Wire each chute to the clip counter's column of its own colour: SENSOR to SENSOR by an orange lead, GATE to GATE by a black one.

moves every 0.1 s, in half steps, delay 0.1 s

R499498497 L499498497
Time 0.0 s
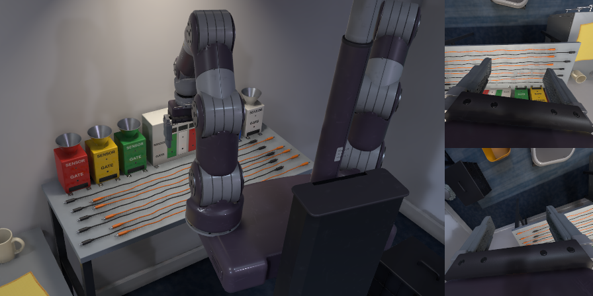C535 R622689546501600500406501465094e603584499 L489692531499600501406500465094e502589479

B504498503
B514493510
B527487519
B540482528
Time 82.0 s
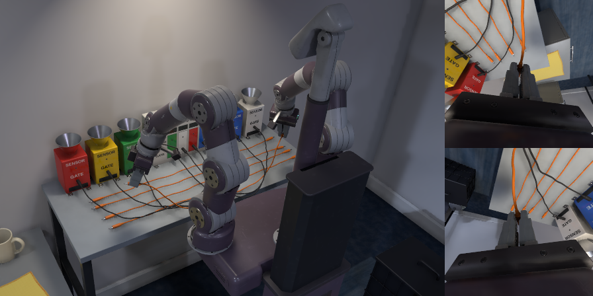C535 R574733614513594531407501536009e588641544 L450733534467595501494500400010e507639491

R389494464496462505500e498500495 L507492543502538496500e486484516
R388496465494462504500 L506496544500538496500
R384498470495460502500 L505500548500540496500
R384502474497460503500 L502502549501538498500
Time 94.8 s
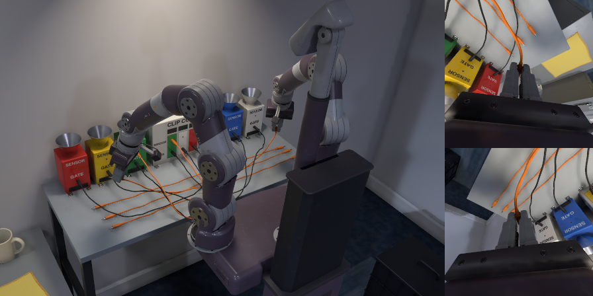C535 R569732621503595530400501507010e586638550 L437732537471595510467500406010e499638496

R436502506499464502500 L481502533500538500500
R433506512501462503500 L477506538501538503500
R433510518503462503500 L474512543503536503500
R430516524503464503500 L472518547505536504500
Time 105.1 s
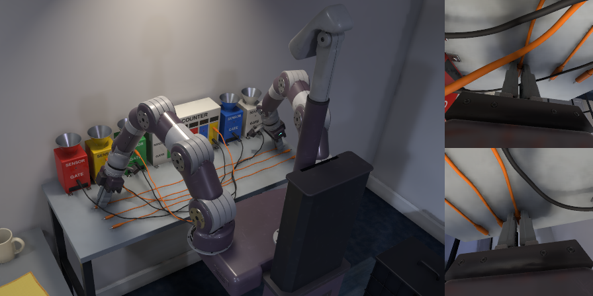C535 R584775655536591520453499588010e574674597 L417776552465591479553501415010e469671532

hold
hold
hold
R504478491 L512474497499502497500
R506448483497496501500 L527444494499504497500
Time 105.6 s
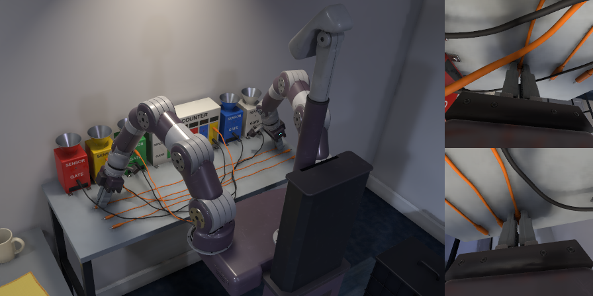C535 R584775655536591519453500588009e574674597 L417776552465591479553500415010e469671532

R510420472499492502500 L538418484501508498500
R518412455499488502500 L545412468501510498500
R522414446499486502500 L546414455501514498500
R524420441497482503500 L546420446500516496500
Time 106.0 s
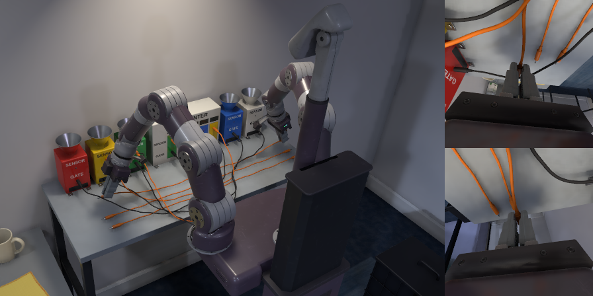C535 R586760648534592522447499585009e578662588 L425760548464592482547501412010e477659525

R526424437497480503500 L551426440500520496500
R526430433497476503500 L556432439500522496500
R520436436495472502500 L566438455500526496500
R513442447495466502500 L576444477501530494500
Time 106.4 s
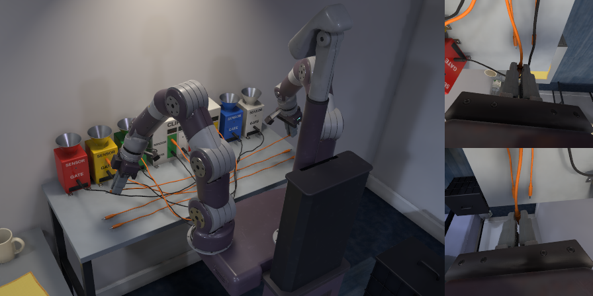C535 R591745634528593526434499575009e584649570 L436745537464593488533501406010e491646509

R502454461495464502500 L581454506499534493500
R493464473497464503500e508488468 L583464526499536493500e547476464
R483472484495464502500 L582474543501534494500
R478478490497462503500 L581480554501534494500
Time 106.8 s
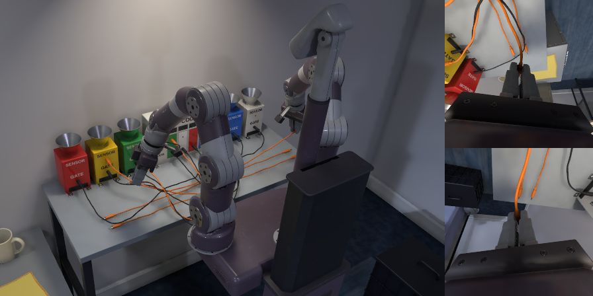C535 R591736627520594529417500556009e587643556 L453736539465593497509500400010e504640497

R476484496497462503500 L581486563501536494500
R473486501497464503500 L583488570501536494500
R472492505497464503500 L580492575501534494500
R469494510497464503500 L579494579499534493500
